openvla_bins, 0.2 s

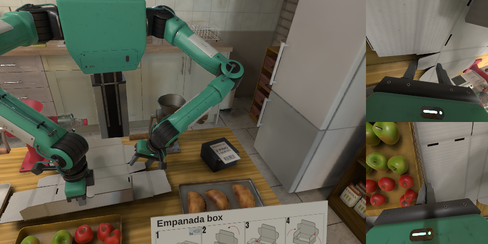R -307 238 715, -10 80 59, -28 -59 76, 2. L -174 166 933, -55 61 57, -82 -28 -49, 51. Base. Camera 717, 7 -82 -57

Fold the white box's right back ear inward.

127 140 137 128 128 128 0 127 125 125 128 128 128 116 128 128 128
